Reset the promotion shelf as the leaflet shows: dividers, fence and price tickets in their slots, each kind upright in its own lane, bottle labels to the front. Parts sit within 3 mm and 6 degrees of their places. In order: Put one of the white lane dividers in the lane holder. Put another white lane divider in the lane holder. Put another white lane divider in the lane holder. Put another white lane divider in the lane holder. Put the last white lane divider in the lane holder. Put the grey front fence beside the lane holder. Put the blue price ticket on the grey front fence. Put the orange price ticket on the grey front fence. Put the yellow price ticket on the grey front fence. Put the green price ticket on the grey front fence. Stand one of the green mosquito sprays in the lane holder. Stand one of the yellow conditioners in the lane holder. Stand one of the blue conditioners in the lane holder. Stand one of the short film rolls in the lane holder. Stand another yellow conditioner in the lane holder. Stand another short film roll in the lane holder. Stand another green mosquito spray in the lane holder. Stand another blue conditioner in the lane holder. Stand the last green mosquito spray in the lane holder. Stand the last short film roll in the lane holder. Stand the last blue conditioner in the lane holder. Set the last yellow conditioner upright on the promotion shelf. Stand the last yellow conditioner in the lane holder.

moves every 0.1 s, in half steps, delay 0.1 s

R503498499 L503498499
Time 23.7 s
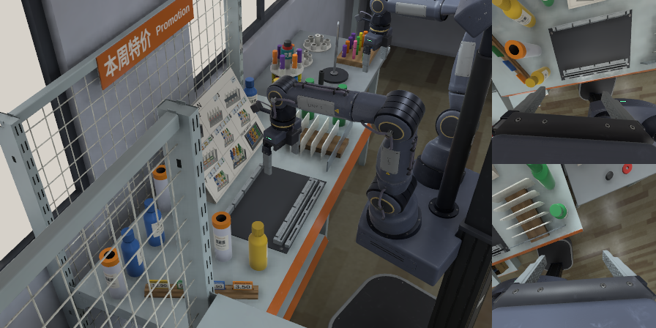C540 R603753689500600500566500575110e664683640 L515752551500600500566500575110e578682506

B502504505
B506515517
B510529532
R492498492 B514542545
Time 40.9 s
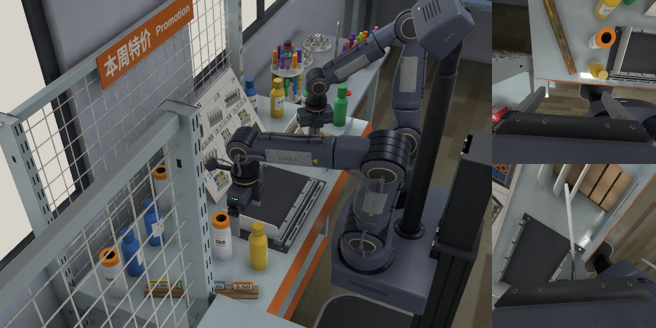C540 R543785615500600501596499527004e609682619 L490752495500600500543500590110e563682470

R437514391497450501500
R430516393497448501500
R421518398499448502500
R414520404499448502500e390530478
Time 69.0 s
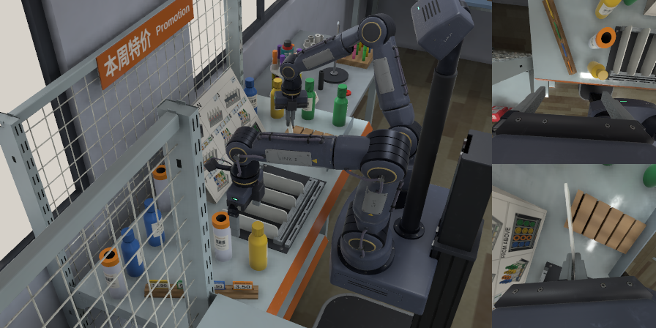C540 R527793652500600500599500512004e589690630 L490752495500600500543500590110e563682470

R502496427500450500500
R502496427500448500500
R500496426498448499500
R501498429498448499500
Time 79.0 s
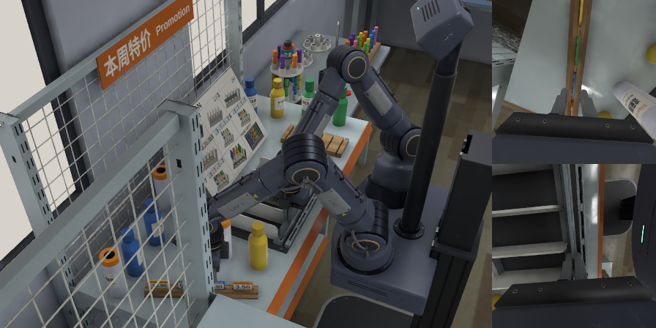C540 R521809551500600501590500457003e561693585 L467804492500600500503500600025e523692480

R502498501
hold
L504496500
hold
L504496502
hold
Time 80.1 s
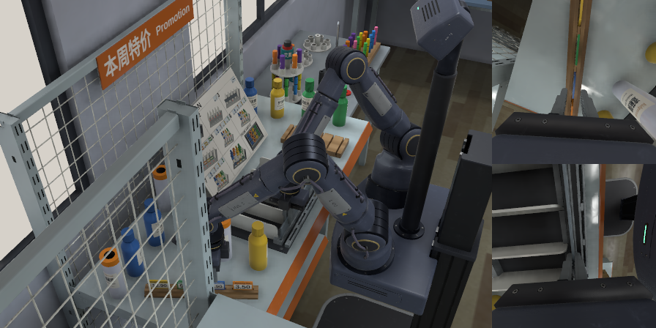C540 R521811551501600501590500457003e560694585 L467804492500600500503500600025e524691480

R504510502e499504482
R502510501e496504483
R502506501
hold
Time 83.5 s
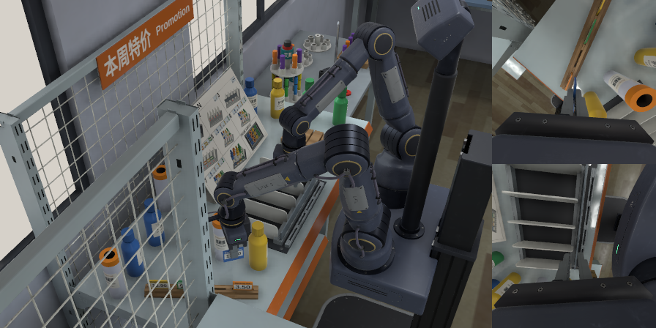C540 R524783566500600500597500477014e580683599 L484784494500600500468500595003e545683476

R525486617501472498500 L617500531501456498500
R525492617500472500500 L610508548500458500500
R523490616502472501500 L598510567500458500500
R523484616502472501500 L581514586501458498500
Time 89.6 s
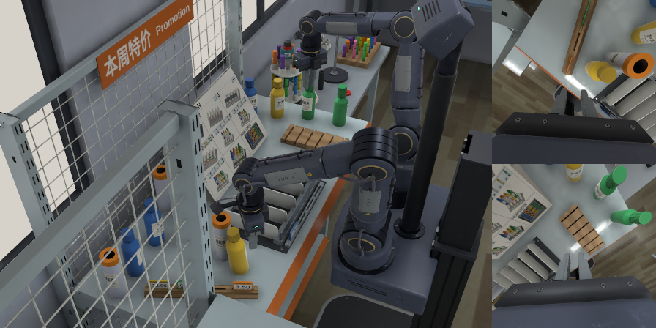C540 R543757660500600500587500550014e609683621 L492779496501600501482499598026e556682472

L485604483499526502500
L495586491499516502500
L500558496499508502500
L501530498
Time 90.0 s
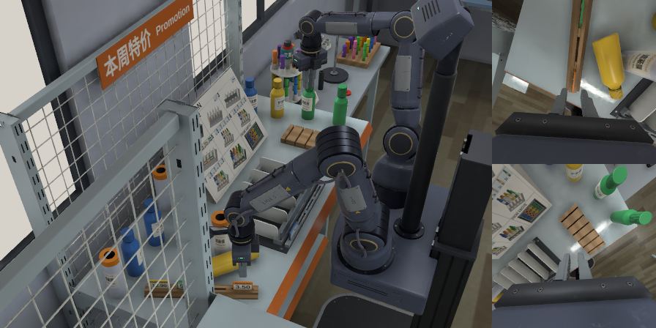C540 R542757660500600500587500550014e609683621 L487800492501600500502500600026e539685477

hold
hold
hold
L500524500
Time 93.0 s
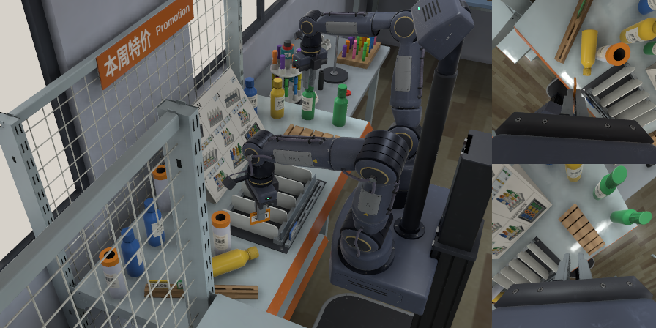C540 R543757660500600500587500550014e609683621 L501765513499600500462500592003e561682469

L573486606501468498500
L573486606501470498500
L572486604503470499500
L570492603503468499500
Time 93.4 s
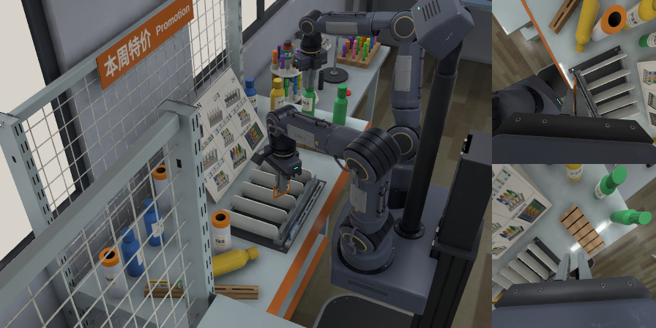C540 R543757660500600500587500550014e609683621 L514762533500600499444501583003e557682471

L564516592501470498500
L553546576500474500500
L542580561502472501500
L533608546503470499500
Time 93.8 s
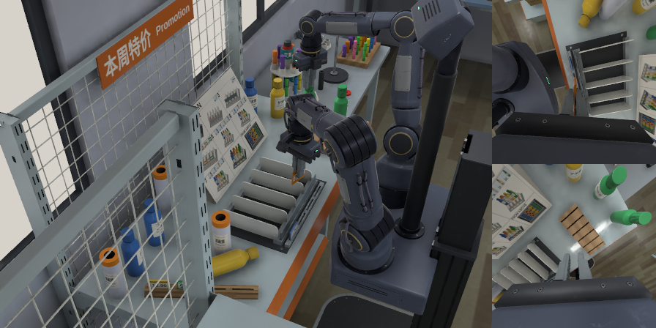C540 R543757660500600500587500550014e609683621 L528768554500600499425500566003e547681482

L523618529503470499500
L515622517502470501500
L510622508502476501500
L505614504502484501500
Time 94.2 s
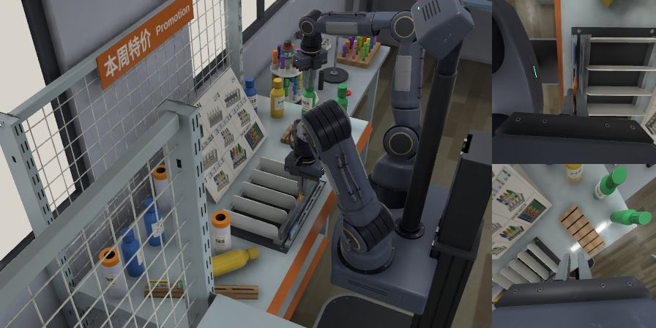C540 R543757660500600500587500550014e609683621 L532794561500600499412500548003e536683499

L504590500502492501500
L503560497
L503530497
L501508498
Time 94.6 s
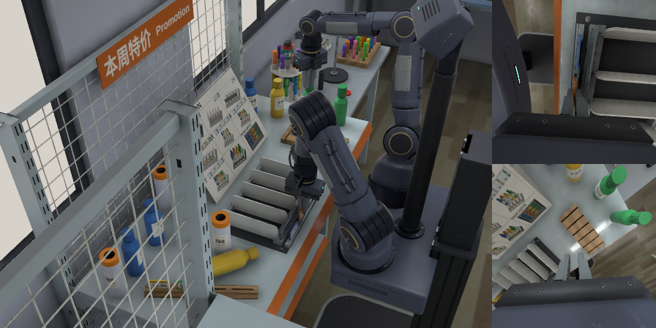C540 R543757660500600500587500550014e609683621 L533811561500600500410500543003e530688516

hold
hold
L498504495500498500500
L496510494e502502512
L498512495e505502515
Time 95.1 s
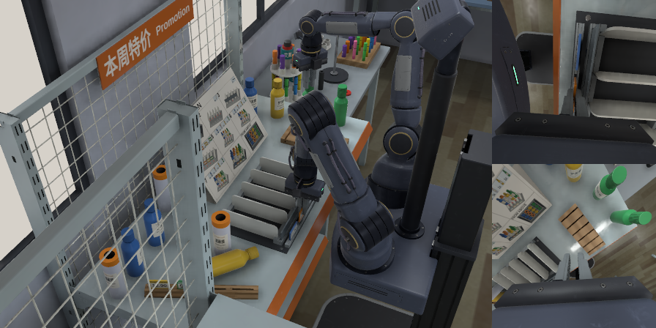C540 R543757660500600499587500550014e609683621 L533811561500600500410500543003e530688517

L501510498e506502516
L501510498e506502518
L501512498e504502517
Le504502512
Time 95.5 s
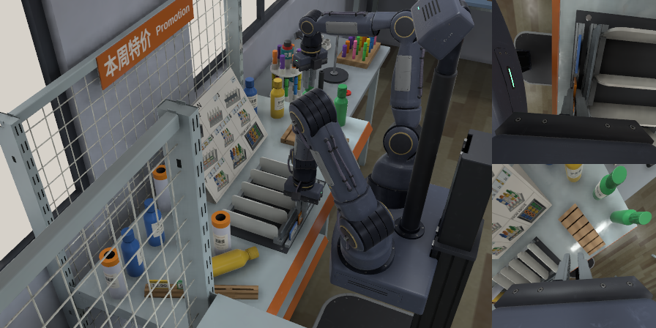C540 R543757660500600499587500550014e609683621 L532814561500600500409500542003e531688520

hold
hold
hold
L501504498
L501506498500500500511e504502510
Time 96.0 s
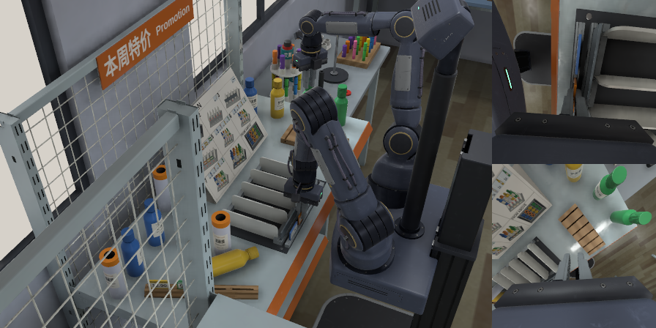C540 R543757660500600499587500550014e609683621 L532815561500600500409500542003e532689522

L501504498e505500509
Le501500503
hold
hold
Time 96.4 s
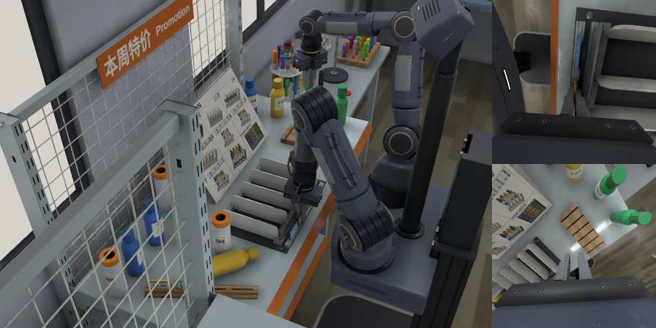C540 R543757660500600499587500550014e609683621 L532816561500600500409500542003e532689523

hold
hold
hold
L503472499
L501440498500500500512
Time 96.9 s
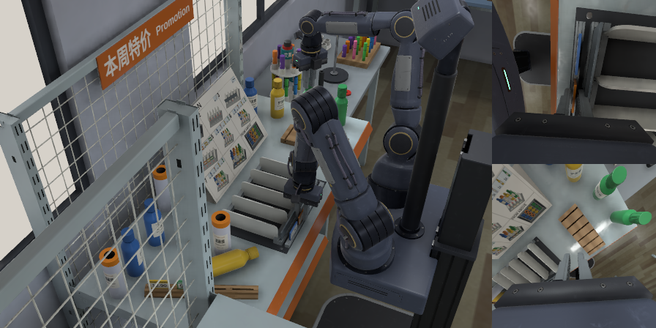C540 R543757660500600499587500550014e609683621 L532816561500600500409500542014e532689523

L496412494500504500500
L488396488500508500500
L472390480500516500500
L457392469500524500500
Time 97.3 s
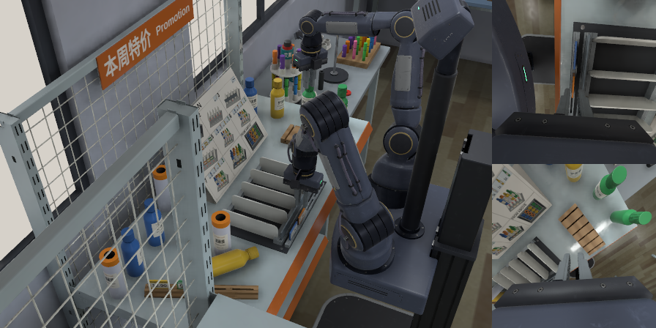C540 R543757660500600499587500550014e609683621 L531799560500600500411500545014e537683506

L438410457500526500500
L422430448498528499500
L408448440498528499500
L404464434498528499500
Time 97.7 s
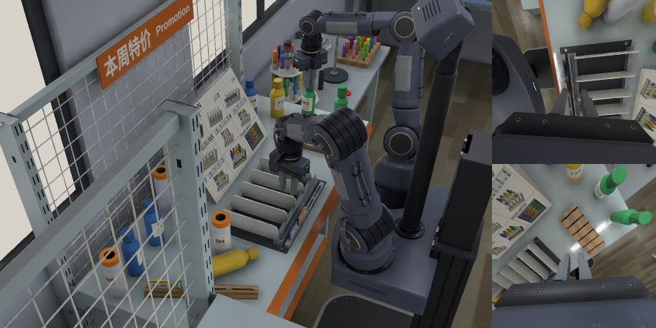C540 R543757660500600499587500550014e609683621 L518779551500600501421499561026e543681488

L399476430500530500500
L398484432500528500500
L397486431499528502500
L400490434499528502500
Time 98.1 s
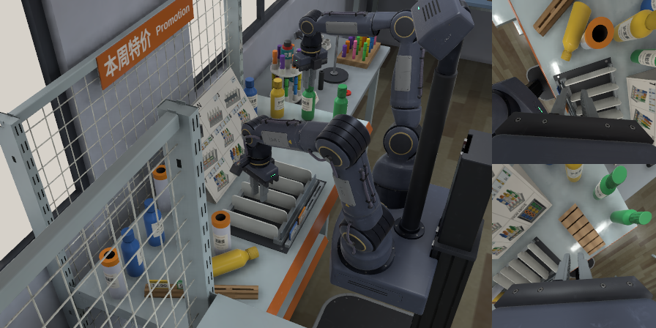C540 R543757660500600499587500550014e609683621 L496773537501600501436500577026e543682483

L400494432499528502500
L398496432499528502500
L400498432499528502500
L398500432499530502500
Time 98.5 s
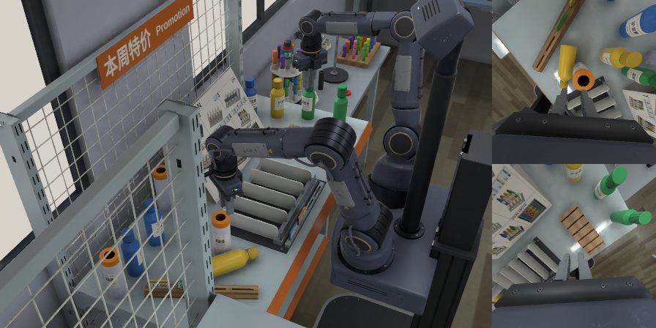C540 R543757660500600500587500550014e609683621 L474771522501600501454500589026e536685484

L398504432500530500500
L400510434499528502500
L403522436499528502500
L409538438499528502500
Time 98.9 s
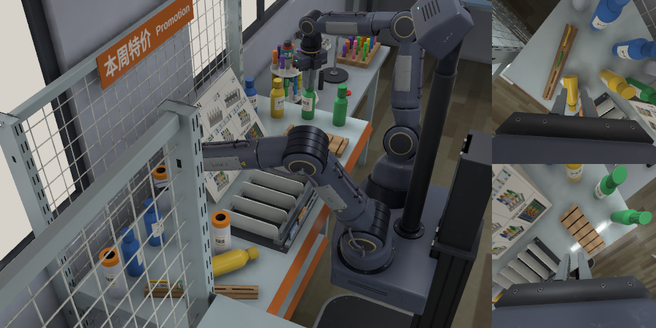C540 R543757660500600500587500550014e609683621 L451772508501600500474500597026e522691485

L418562446499528502500
L432582456499528502500
L454594470499522502500
L473596482499516502500e457554489
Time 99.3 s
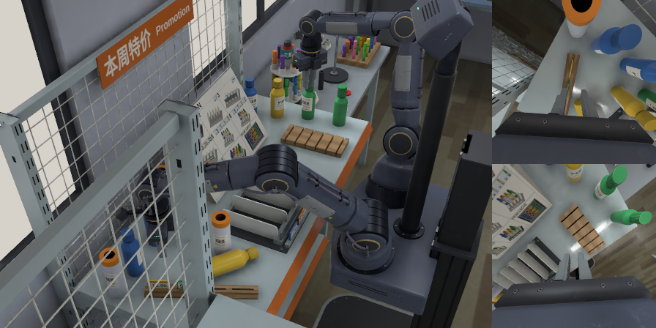C540 R542757660500600500587500550014e609683621 L432785495501600500495500600026e507704485

L488576493
L498552499
L502526501499502502500
L502506501
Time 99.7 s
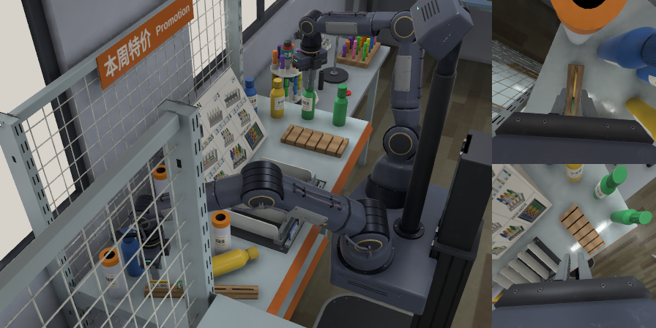C540 R542757660500600500587500550014e609683621 L428801493501600500502500600026e500713483

hold
hold
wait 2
L504496502
hold
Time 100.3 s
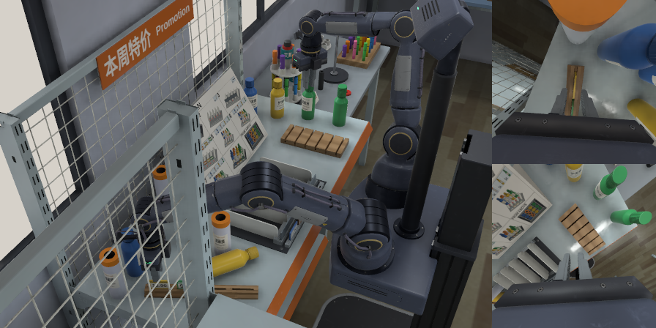C540 R543757660500600500587500550014e609683621 L428804493500600500503500600026e500713484

hold
hold
L500524500
L500548500502498501500
L501554498
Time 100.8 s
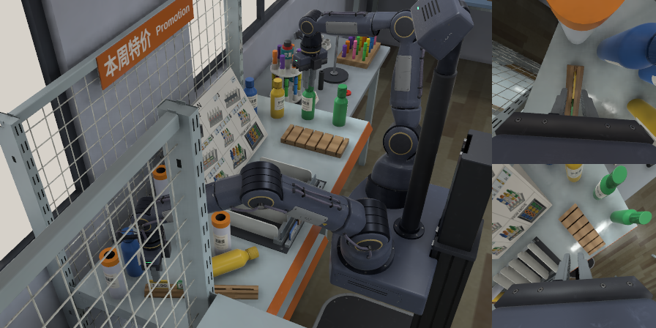C540 R543757660500600500587500550014e609683621 L428805493500600500503500600026e499714484

L503546499
L502526501
L502508501
L503498499
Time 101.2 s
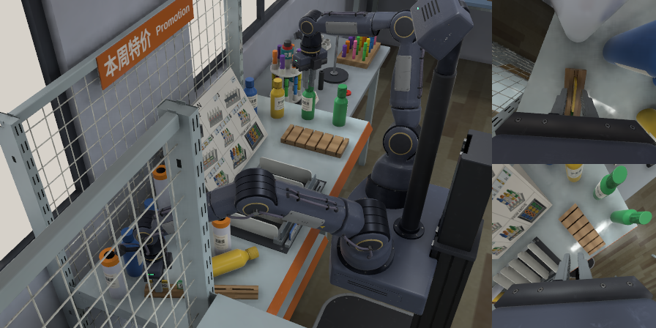C540 R542757660500600500587500550014e609683621 L428815493500600500502500600026e496719484

L503498499500500500474
hold
hold
hold
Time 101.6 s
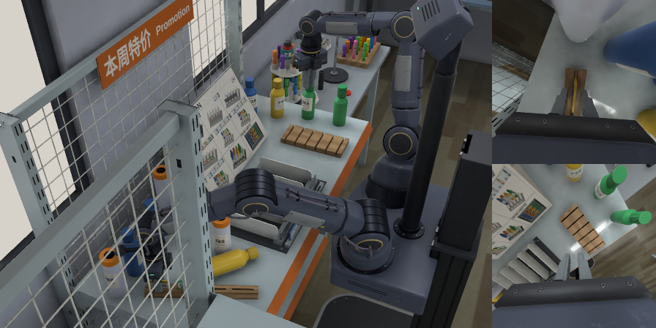C540 R543757660500600500587500550014e609683621 L428815493500600500502500600025e496719484

hold
hold
hold
hold
L503468499
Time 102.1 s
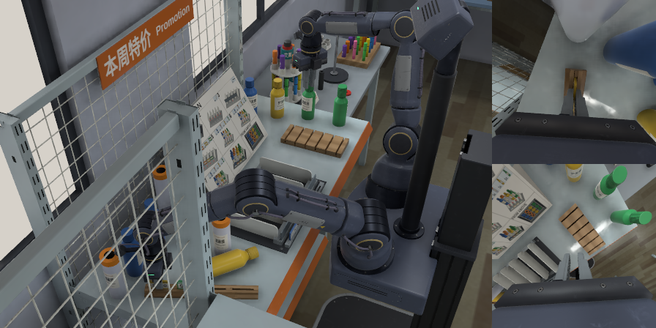C540 R543757660500600500587500550014e609683621 L428815493500600500502500600003e496719484

L504434502
L507404505500496500500
L515386511500492500500
L530380517500486500500
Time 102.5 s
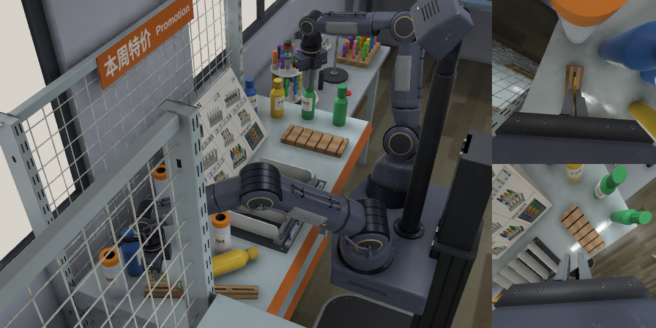C540 R543757660500600500587500550014e609683621 L429803494500600500501500600003e500713484

L545382527500480500500
L561396541501476498500
L576414551499476497500
L591434562499476497500
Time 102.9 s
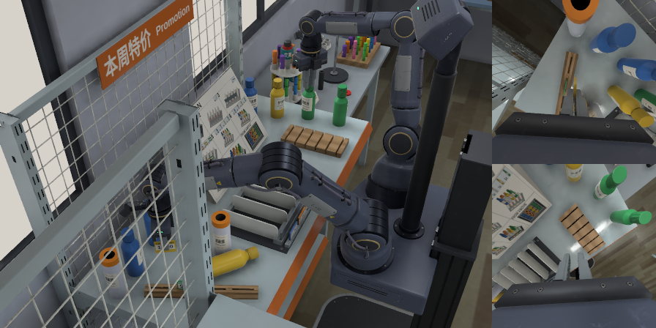C540 R543757660500600500587500550014e609683621 L436781498499600500490500599003e512699485

L600456566501476498500
L607472571500476500500
L608482573500476500500
L604488572501476498500
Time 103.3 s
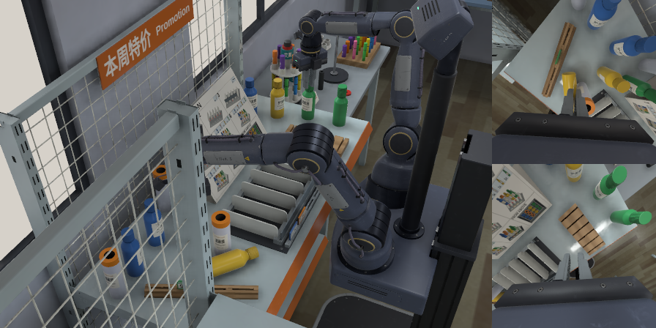C540 R543757660500600500587500550014e609683621 L456768512500600500471500596003e529688485

L606488574501476498500
L605488576501478498500
L605488576501478498500
L604488578500476500500
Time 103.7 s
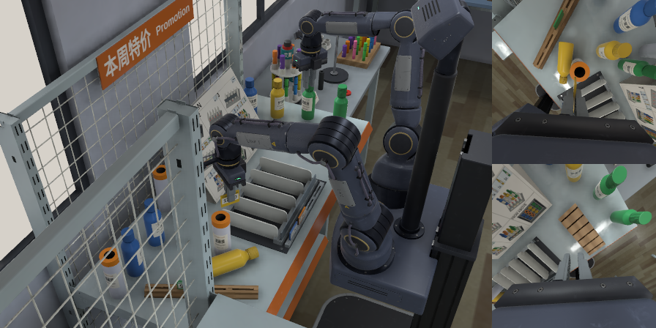C540 R543757660500600499587500550014e609683621 L478765528500600500454500589003e540683483

L602488577500476500500
L603486580503476499500
L601488579503476499500
L601494579501476498500
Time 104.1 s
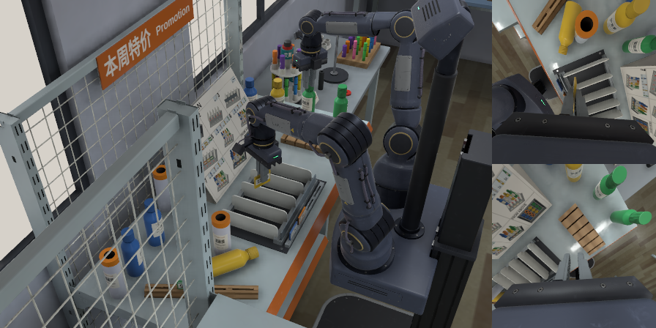C540 R543757660500600500587500550014e609683621 L504762547500600500437500578003e545681484

L600502578500476500500
L594522576500476500500
L589548572501474498500
L573574559503476499500
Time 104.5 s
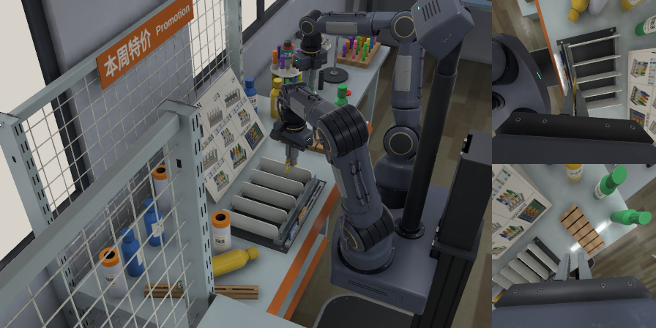C540 R543757660500600500587500550014e609683621 L525764565499600499424500565003e544681493

L559596546503476499500e479510576
L541610532503478499500
L528618520502480501500
L517620511502484501500
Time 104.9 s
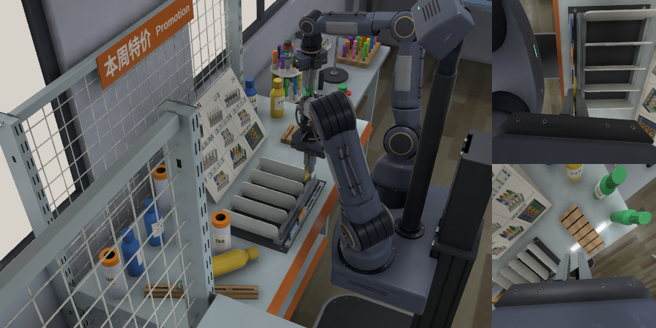C540 R543757660500600500587500550014e609683621 L538780575500600499415500553003e540682510

L508612506503488499500
L504586500e503522571
L501560498e514516556
L499528497
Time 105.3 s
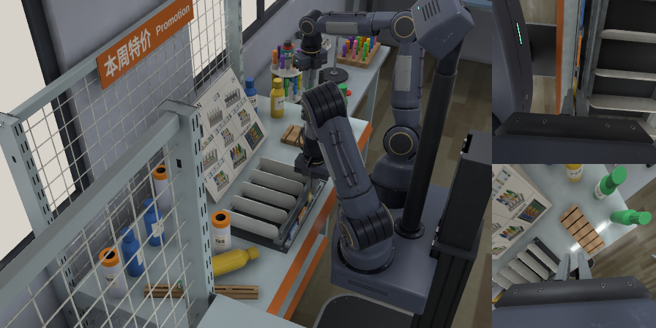C540 R543757660500600499587500550014e609683621 L541805578501600500410501543003e539688528

L499508497
hold
hold
hold
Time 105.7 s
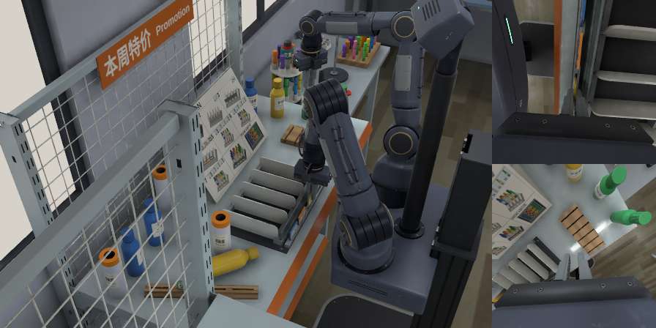C540 R543757660500600499587500550014e609683621 L541811578500600500410500543003e540689532

hold
L499500497
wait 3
L498504495
L496510494
L498512495
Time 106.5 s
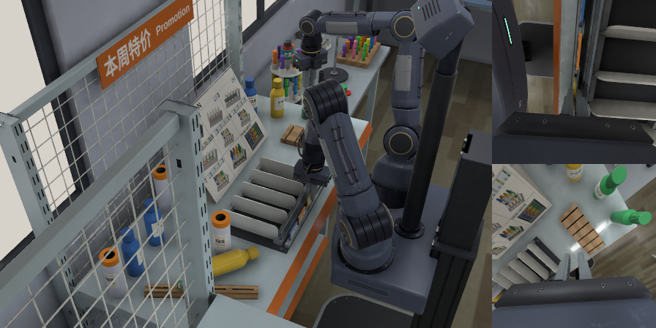C540 R543757660500600499587500550014e609683621 L541812577500600501410500543003e539689532

L500510496e508504512
L501510498e513504516
L501512498499500502500e509504515
Le504504510
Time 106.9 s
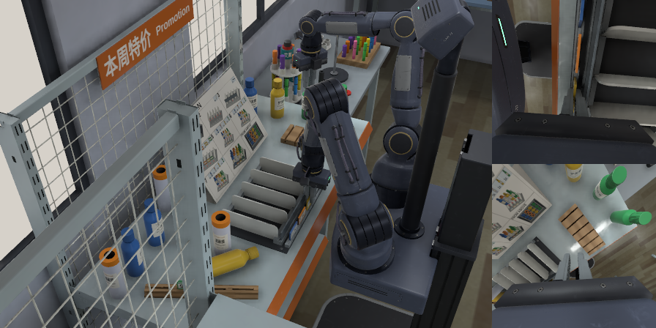C540 R543757660500600499587500550014e609683621 L540814577501600501410500543003e541690534

hold
hold
hold
L501504498
L501506498500500500511
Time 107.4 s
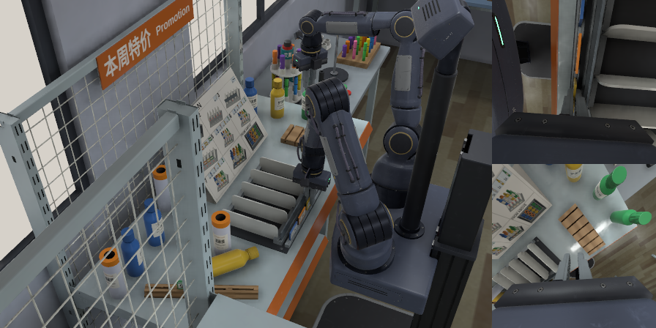C540 R543757660500600499587500550014e609683621 L540815577500600500410500543003e541690536

L501504498
hold
hold
hold
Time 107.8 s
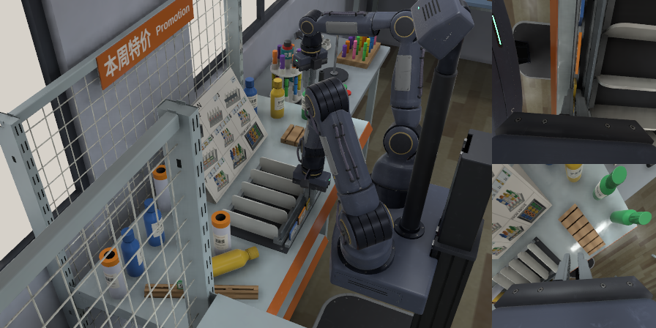C540 R543757660500600499587500550014e609683621 L540816577500600500410500543003e541691537

hold
hold
hold
L502470496
L502438496500500500512
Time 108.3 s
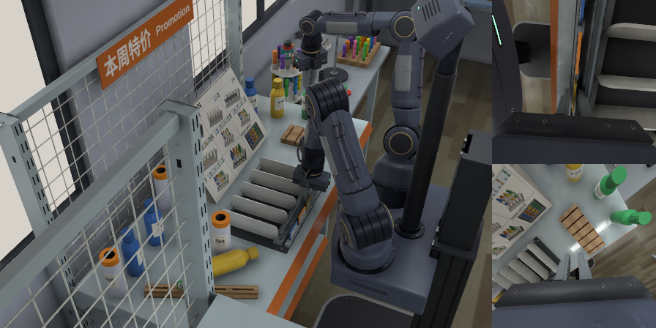C540 R543757660500600499587500550014e609683621 L540816577500600500410500543014e541691536

L498408495500504500500
L492388492500508500500
L484380482500516500500
L473386471500522500500
